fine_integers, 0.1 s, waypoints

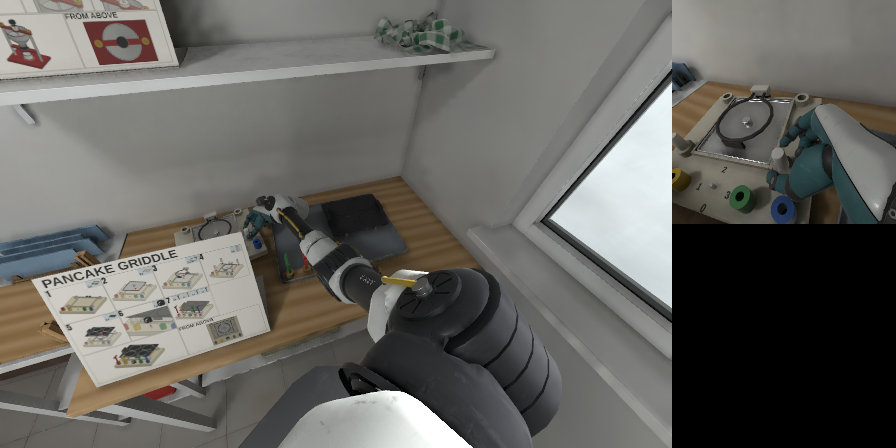R 664 -293 919, 25 69 -68, 94 -35 -1, 21, tips 15 22 124, 16 72 125, 6 44 71, -10 40 62, -21 39 56. Base. Head -49 46. Camera 46 -65 1556, 46 -52 -72, -75 -66 0
66422,-29289,91883,-20731,-14325,-9018,2107,1539,2191,12423,1558,7181,12527,649,4415,7138,-962,3999,6200,-2143,3912,5586,0,0,0,-8499,8003

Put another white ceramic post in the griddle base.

64102,-33620,95224,-20737,-14329,-9025,2149,1552,2146,12431,1560,7169,12526,648,4389,7387,-960,3989,6449,-2156,3922,5848,-24,25,-13,-8365,8003
